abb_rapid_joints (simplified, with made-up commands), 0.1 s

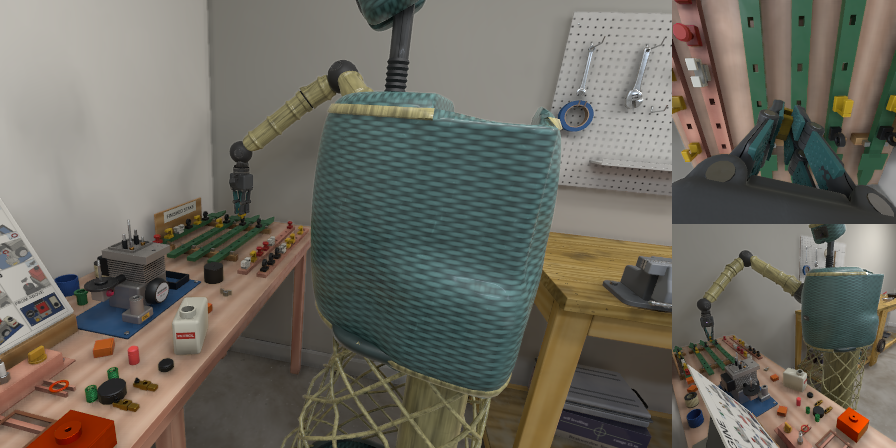R joints 133 39 17 100 -56 -49 -58, 745 -407 127, 0 -1 -100, 100 -10 0, 12. Torso joints 655. Base. Camera -151 749 529, 36 -88 -29, -91 -40 7
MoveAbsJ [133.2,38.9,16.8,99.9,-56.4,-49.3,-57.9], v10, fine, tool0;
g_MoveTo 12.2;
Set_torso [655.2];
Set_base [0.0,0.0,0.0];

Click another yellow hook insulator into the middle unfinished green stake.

MoveAbsJ [129.7,39.5,20.2,97.1,-58.1,-50.5,-71.7], v150, fine, tool0;
g_MoveTo 0.1;
